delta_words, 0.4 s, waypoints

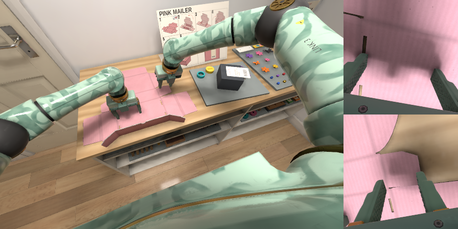R -32 462 477, -19 96 18, 93 12 34, 46. L -202 509 336, 0 100 0, 94 0 33, 94. Base. Camera 523, 0 84 54, 100 0 0

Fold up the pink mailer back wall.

R right 24 down 20 away 10 tipnear 8 ccw 1 tipleft 15 L left 1 down 10 near 2 tipleft 1 open 1 B500500500
